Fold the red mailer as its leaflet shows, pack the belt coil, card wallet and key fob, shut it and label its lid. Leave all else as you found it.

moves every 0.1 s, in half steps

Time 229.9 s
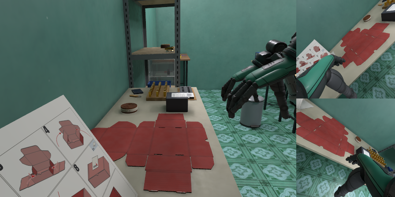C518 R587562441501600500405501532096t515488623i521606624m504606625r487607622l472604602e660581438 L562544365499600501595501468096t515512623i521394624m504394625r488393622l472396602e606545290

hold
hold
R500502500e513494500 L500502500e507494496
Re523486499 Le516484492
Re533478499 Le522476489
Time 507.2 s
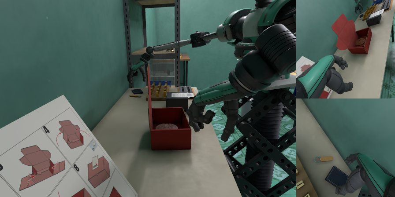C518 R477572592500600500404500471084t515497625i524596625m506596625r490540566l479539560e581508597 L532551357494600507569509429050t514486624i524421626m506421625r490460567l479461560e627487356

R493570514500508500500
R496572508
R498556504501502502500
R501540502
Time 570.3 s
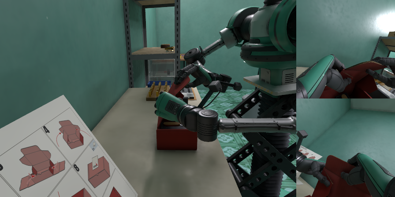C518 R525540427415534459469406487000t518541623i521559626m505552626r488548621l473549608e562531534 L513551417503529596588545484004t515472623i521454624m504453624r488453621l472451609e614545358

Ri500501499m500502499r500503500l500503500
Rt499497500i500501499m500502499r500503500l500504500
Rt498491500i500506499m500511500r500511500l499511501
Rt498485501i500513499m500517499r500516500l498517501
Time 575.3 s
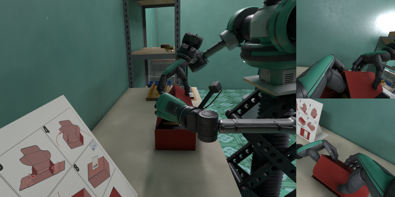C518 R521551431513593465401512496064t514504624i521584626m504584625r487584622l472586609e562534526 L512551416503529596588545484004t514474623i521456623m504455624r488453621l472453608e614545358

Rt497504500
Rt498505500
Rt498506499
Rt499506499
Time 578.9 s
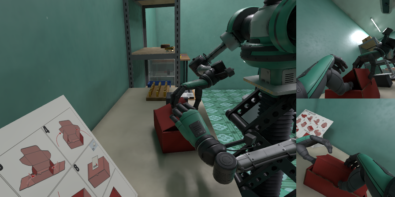C518 R529565430465588467409460489054t515514624i521584626m504584625r487584622l472586609e569541534 L526562404486526596539590481044t516486624i521425624m504429625r488430622l472431609e618556371

Rt498498500r500499499 L497498448m500499501l500495500e482498497
L497490443t499500501i500503501r500499500
Rt499498500 L496476436
R500500500501500494500 L496468444492502499500t499497501
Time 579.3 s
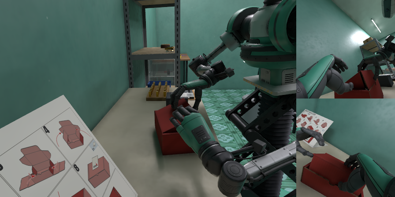C518 R529565430465588467409460489057t514512624i521584626m504584625r487584621l472586609e569541534 L525559391486526595540590481043t515487625i521428625m504428625r488429622l472426609e614554369

R501498502499500480500t500498500 L494468464479504499500t500495500
R503500500500500469500t501499500r501500500 L489474483469506500500t500494500
R506504501501500466500m499498501r501499501e492492494 L488482495466508499500t500494500
R506508501501500466500 L488486502466508499500t500495500
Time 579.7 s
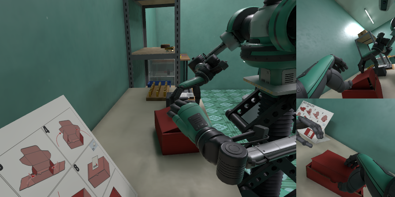C518 R530566430485593467403480489059t515511624i521584626m504586626r488586622l472586609e568540534 L523555387491547588538583459037t515480625i521428625m504428625r488428622l472426609e612548361

R504510499499500467500 L490484503464506501500
R504514499498500473500m500497500r500497500 L490484503464506501500
R504514499499500480500m500497500 L490486503466506499500e492464468
R503514500500500487500m500500499r499496500 L488486505466506499500
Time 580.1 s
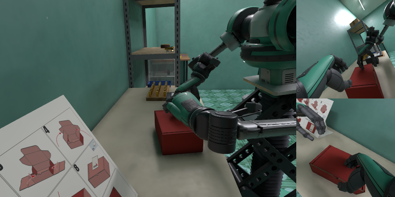C518 R532569430502594466401498489057t515511624i521584626m504582626r488585622l472586609e568540533 L521553388494569573536569437035t515478625i521428625m504428625r488428622l472426609e610542355

R500512500499500493500 L488486505464506501500
R500510500 L488484505464506501500
R503512500m500501500 L488486505466506499500
L488488505466506499500
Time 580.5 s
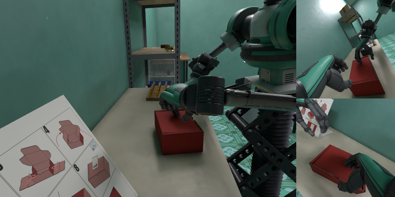C518 R532569430502594466401499489058t515511624i521584625m504583625r488584621l472586609e568541533 L518551388497585552532550420035t515478625i521428625m504428625r488428622l472426609e606534350

L488488505466506499500
Rr498497501 L488486505466506499500
L488488505466508499500
L488488505464508501500
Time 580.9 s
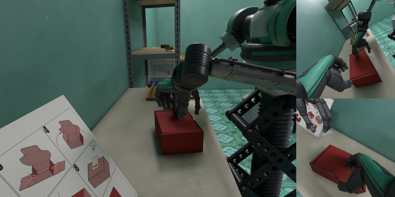C518 R532569430502594466401498489058t515511624i521584626m504583625r488584621l472586609e568541533 L516549388499595532528531409035t515478625i521428625m504428625r488428622l472426609e601527347

L488488505464506501500
L488488505466506499500
L489490506467506498500
Rr498496501 L491492505474504500500
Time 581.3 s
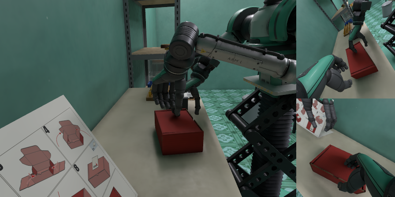C518 R532569430502594466401498489058t515511624i521584626m504583625r488584621l472586609e568541532 L514547388500600504523503403035t515478625i521428625m504428625r488428622l472426609e595523347

L494494502486502501500
hold
hold
hold
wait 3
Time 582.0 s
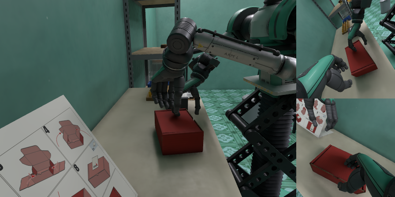C518 R532569430502594466401498489058t515511624i521584626m504583625r487584621l472586609e568541532 L514546388500600500523500403035t515478625i521428625m504428625r488428622l472426609e593522347

L499502498
hold
Rr499496501
hold
R501510502t500502500i500499500m500499500l500499500 Lt500498500i500502500m500502500r500502500l500501500
R501486502t500507500i500493500m500493500r500492500l500494500 Lt500494500i500505500m500505500r500505500l500505500
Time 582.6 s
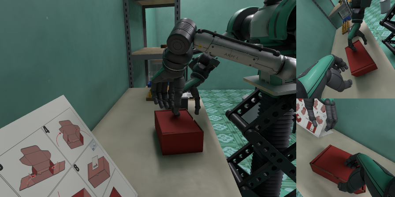C518 R532569430502594466401498489057t515511624i521583626m504583625r488584622l472585610e568541532 L514546388500600500523500403034t515477625i521429625m504429625r488429622l472426609e593522347

R500456503t500512500i500488500m500488500r500488500l500489500e486482499 Li500505500m500505500
R491436520500500503500t500511500i500488500m500488500r500489500l500490500 Lt500495500i500505500m500505500r500505500l500505500
R484440544502502506500t501507499i500496499m500499500r500495500l500495500 Lt500495500i500505500m500505500r500505500l500505500
R476460569503502510500t500498500i500498500m500499500l501500500 Lt500495500i500505500m500505500r500505500l500506500
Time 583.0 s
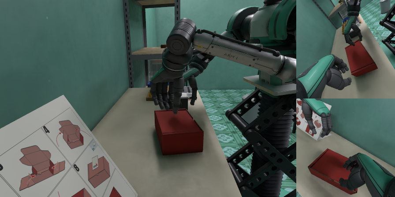C518 R530558434501594467401497490033t515523624i521571625m504572625r487571622l472574610e566537535 L513546388500600500523500403021t515471625i521435625m504435625r488435622l472433609e593522347

R469480588504502515500t500501500i500498500m500498500r500498500l500498500 Lt500495500i500505500m500505500r500505500l500506500
R466494598504502517500t501514497i500491499m500494499e524482589 Lt500495500i500505500m500505500r500505500l500506500
R465496599505502519500t500500501i500499500m500499500r500499500l500500499e529478590 Lt500498499i500502499m500501499r500505500
R466496598507502518500t500503500i500498500m500499500l500499500e536478585 Lt501485495i500508497m500504498
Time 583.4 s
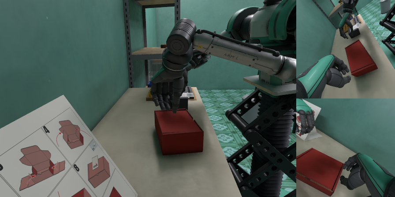C518 R523555455489595470402485491023t516529623i521566625m504569625r487570622l472573609e571533553 L513547388500600500523500403009t516465625i521441625m504441625r488442622l472440609e593522347

R466496595506502516500t499495502i500503501e542476579 L500498500t499498500i500501500m500501500
R465496596506504516500t500498500e548472577 Lt501488496i500506498m500504499
R466496598506504516500e552470573 Lt502480490i499511496m500506498
R469496598504502517500e555466571 Lt499504502i500498501m500500501
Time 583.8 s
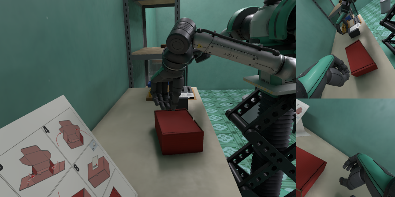C518 R515554476476594475404474492029t515525624i521569626m504569625r487570622l472572610e581527570 L513546388500600500523500403000t515454621i521445624m504445624r488443622l472441609e593522347

R472498598504502517500e559464566 Lt500505502i500498501m500498501
R479498600506504516500e565462560 Lm500498501
R488498603507504518500e573456557 Lt500505501
R503500601505502519500e580448553
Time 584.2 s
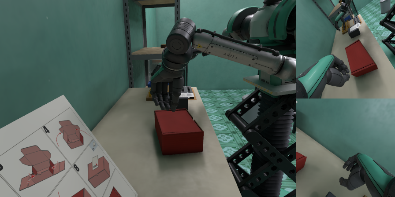C518 R510554498464591479408462493030t515524624i521569626m504569625r487570622l472572610e595518584 L513546388500600500523500403001t515460623i521443625m504444625r488443622l472441609e593522347

R514502602504502517500 Lt500503501
R526504601504504517500
R536504597506504516500
R542504595504502515500
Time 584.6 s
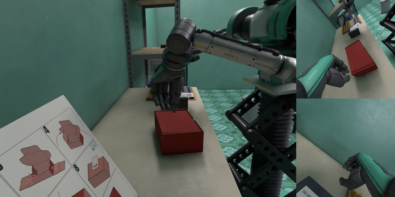C518 R515554520451586484414450493030t515524624i521569626m504569625r487570622l472572610e614504592 L513546388500600500523500403004t515463624i521443625m504444625r488443622l472441609e593522347

R545504595504502515500
R545504595504504515500
R545504595506504516500
R545506595506502516500e556444490
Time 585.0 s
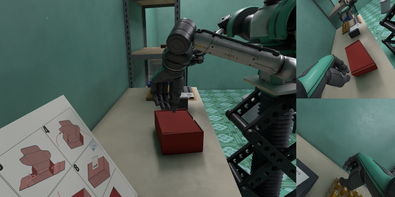C518 R525555541442580488420441492030t515524624i521569626m504569625r487570622l472572610e628485593 L513546388500600500523500403004t515463624i521443625m504444625r488443622l472441609e593522347

R543504594504502515500e551456487
R541504588504502515500
R536504579503502513500
R522502549
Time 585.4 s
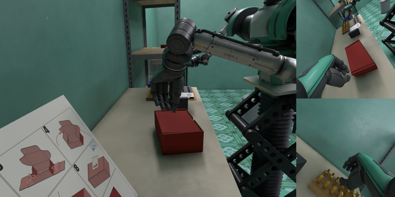C518 R534556560433574492427433491030t515524624i521569626m504569625r487570622l472572610e637476590 L513546388500600500523500403004t515463624i521443625m504444625r488443622l472441609e593522347

R508500516500500503500
hold
hold
hold
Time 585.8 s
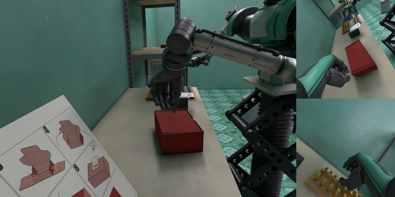C518 R535556562432573491427432491030t515524624i521569626m504569625r487570622l472572610e638476590 L513546388500600500523500403004t515463624i521443625m504444625r488443622l472441609e593522347

hold
B499503500
B496509500
B492516500
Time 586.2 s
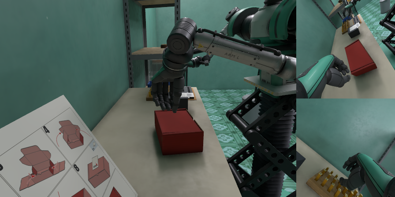C518 R536556560433573491427432491030t515524624i521569626m504569625r487570622l472572610e638476588 L514546387500600500523500403004t515463624i521443625m504444625r488443622l472441609e594522346

B489523500
B486529500
B483534500
B481539500
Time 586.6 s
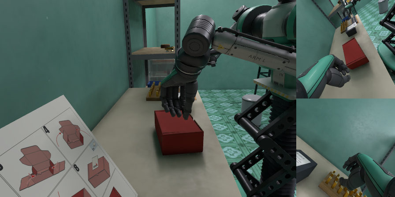C518 R542556546432573491427432491030t515524624i521569626m504569625r487570622l472572610e644476576 L520546373500600500523500403004t515463624i521443625m504444625r488443622l472441609e599522334

B480542500
B479544500
B478545500
B478546500
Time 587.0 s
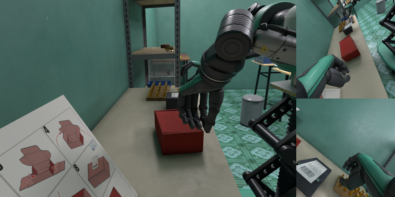C518 R551556527432573491427432491030t515524624i521569626m504569625r487570622l472572610e652476557 L529546353500600500523500403004t515463624i521443625m504444625r488443622l472441609e608522315

B478544500
B479541500
B481538500
B484533500
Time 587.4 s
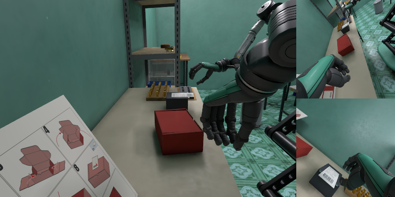C518 R559555509432573492427432491030t515524624i521569626m504569625r487570622l472572610e661476539 L537546335500600500523500403004t515463624i521443625m504444625r488443622l472441609e616522296

B487528500
B490521500
R498502504 B493515500
B496507500
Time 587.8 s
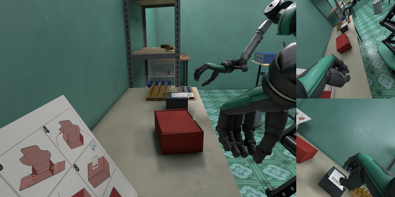C518 R563555500432573492427432491030t515524624i521569626m504569625r487570622l472572610e665476529 L541546326500600500523500403004t515463624i521443625m504444625r488443622l472441609e621522286

hold
hold
hold
hold
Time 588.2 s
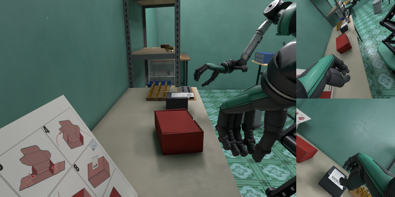C518 R563556501432573491427432491030t515524624i521569626m504569625r487570622l472572610e665476528 L541546327500600500523500403004t515463624i521443625m504444625r488443622l472441609e621522286

hold
R502514499500506510500
R498530501499514521500
R497540503499518527500
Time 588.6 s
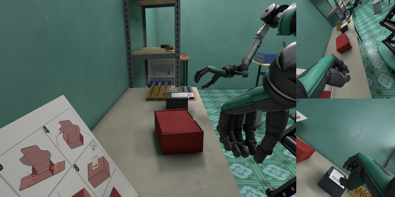C518 R562559501425566496434425496030t515524624i521569626m504569625r487570622l472572610e662480530 L541546327500600500523500403004t515463624i521443625m504444625r488443622l472441609e621522286

R498542501502520527500
R500542500502520527500
R498542501502520527500
R490538500500518526500
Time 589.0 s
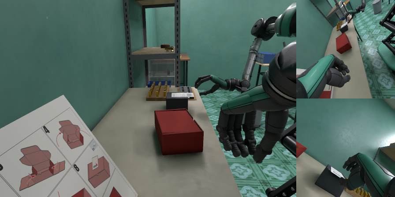C518 R561568501413549508451413503030t515524624i521569626m504569625r487570622l472572610e653497532 L541546327500600500523500403004t515463624i521443625m504444625r488443622l472441609e621522286

R480532501499514521500
R470522504500508513500
R463510505
R460502505
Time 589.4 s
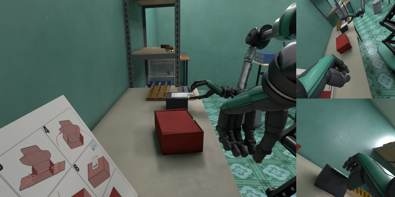C518 R554572502410542512459409506030t515524624i521569626m504569625r487570622l472572610e646508531 L541546327500600500523500403004t515463624i521443625m504444625r488443622l472441609e621522286

R464502504
R477500501
hold
hold
R501500502
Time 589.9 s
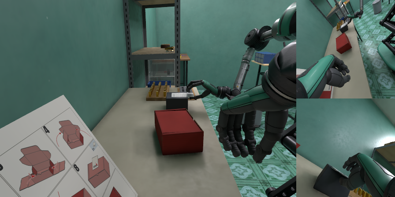C518 R550572503410542512458409506030t515524624i521569626m504569625r487570622l472572610e644509530 L541546327500600500523500403004t515463624i521443625m504444625r488443622l472441609e621522286

Rt500502500i500496499m500498500r500496500l500497500 L498500504
Rt500505500i500494499m500496500r500494500l500495500 L488502530500498500500
Ri500494500m500496500r500494500l500495500 L476504559
Rt500504500m500496500r500494500l501494500 L468504575500498500500
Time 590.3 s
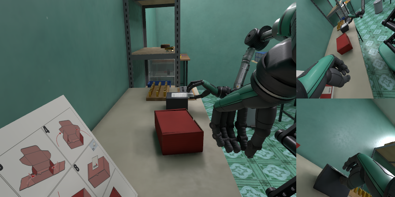C518 R550572503410542512458409506023t515527624i521564625m504566625r487566622l472568610e644509530 L539547331500600500524500403004t515463624i521443625m504444625r488443622l472441609e617524288

Rt500504500i500496500m500496500r500494500l501494500 L467506579500496500500
Rt500504500i500495500m500496500r500494500l500494500 L468506581
Rt500504500i500495500m500496500r500494500l500494500 L468506581501496502500
Rt500504500i500495500m500496500r500494500l500494500 L466504582501496502500
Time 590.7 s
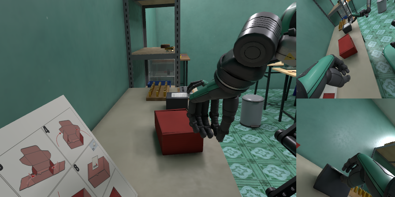C518 R550572503410542512458409506012t515533624i521558626m504561625r487557622l472560610e644509530 L531548350500600500526500403004t515463624i521443625m504444625r488443622l472441609e607528297

Rt500504500i500495500m500496500r500494500l500494500 L466506582500496500500
Rt500504500i500495500m500496500l500495499 L468506581498496501500
R502498499t500504500i500495500m500495500 L468506581500496503500
R507484499t500504500m500495500 L468504581501496502500
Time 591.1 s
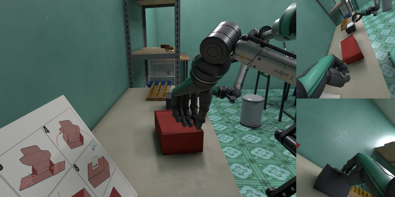C518 R550572503410542512458409506003t515536624i521553626m504556625r487552622l472554609e644509530 L525550366500600500529500404004t515463624i521443625m504444625r488443622l472441609e598530308

R512468498t500499500m500495500 L468506581
R512452498t500508497i499494498m500499499r500496500l500496500 L468506581501496502500
R509436498t502525489i499486494m501496497 L468504581
R502424493t505538479i498479489m501492495 L470504577498496501500
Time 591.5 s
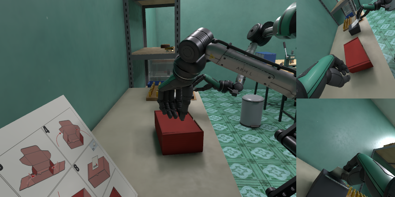C518 R552562502410542513458409506000t515540624i522550626m504553625r487549622l472550609e648502532 L517551386500600500531500405004t515463624i521443625m504444625r488443622l472441609e589530321

R492424481500498500500t506540476i497476487m501489494 L472504567
R470442454500496500500m500487493r500499499 L483502540501498502500
R453464430500494500500i497475486 L495500512
R443478415500492500500i497474486
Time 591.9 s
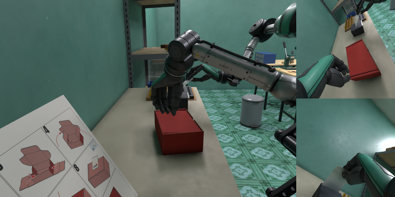C518 R547550494410543510458409505000t514542623i521551626m501552624r487547621l472549609e649499532 L514552395500600500533500406004t515463624i521443625m504444625r488443622l472441609e586528328

R441486412500492500500m504489494 L500500497
R442488410500492503500
R446490409500492500500e437550480
R455492407500492500500
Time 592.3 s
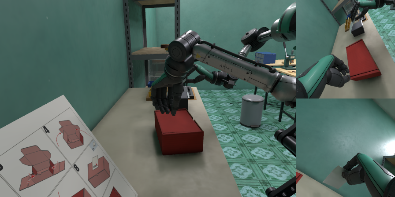C518 R535547477409542506458409503000t515543623i521551626m505553625r487547621l472549609e637511529 L514552395500600500533500406004t515463624i521443625m504444625r488443622l472441609e586529328

R466494401500492500500
R483496397500492500500
R496498394500490500500
R506502397500490500500e451542460
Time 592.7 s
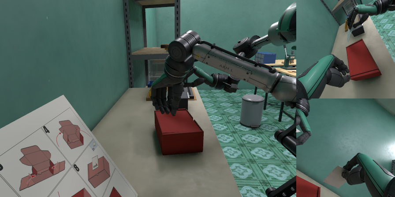C518 R529547452409542500458409500000t515543623i521551626m506553625r487547621l472549609e625521522 L514552395500600500533500406004t515463624i521443625m504444625r488443622l472441609e586529328

R512504397500490500500e453540456
R512504405500492500500e459538456
R511504419500492500500t507536478i497473485m499487493e467534457
R506502451
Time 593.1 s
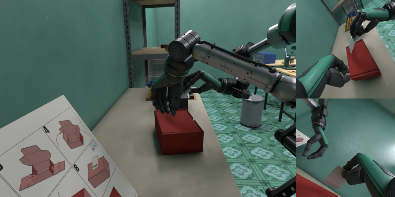C518 R531548431410542494458409497000t515543623i521551626m504553625r487547621l472549609e616529512 L514552395500600500533500406004t515463624i521443625m504444625r488443622l472441609e586529328

R504500483
Rm504490494
hold
hold
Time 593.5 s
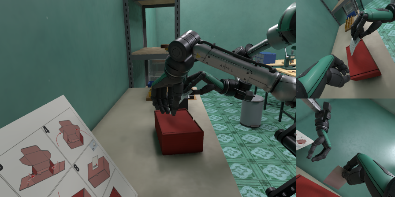C518 R531548429410542494458409497000t516542623i521551626m506552624r487547621l472549609e615530511 L514552395500600500533500406004t515463624i521443625m504444625r488443622l472441609e586529328

Rm499488493
R490506500498500501500
R474516500497498500500
R465524498496496498500
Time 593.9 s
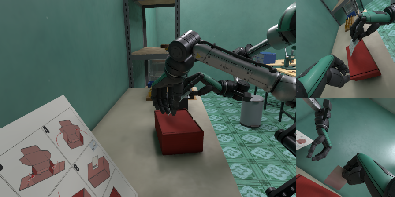C518 R529549429410542493458409497000t515542623i521551626m501552624r487547621l472549609e614531510 L514552395500600500533500406004t515463624i521443625m504444625r488443622l472441609e586529328

R465526498494496499500
R476526499
R492524499
R504522499
